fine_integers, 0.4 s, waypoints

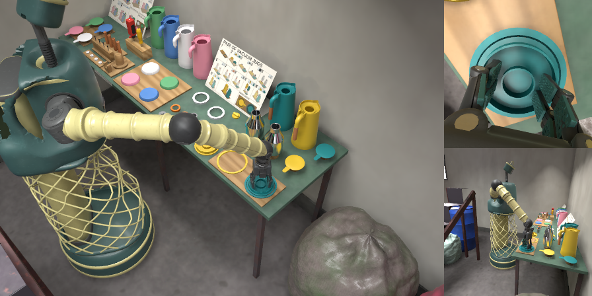R 864 -332 35, 1 0 -100, 99 -14 1, 62. Base. Camera 471 -1505 1665, 12 65 -75, 98 -19 -1
86359,-33214,3544,23610,20600,144,6157,0,0,0

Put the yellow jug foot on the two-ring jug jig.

84319,-30211,7701,23609,20574,174,6156,-1,0,-3
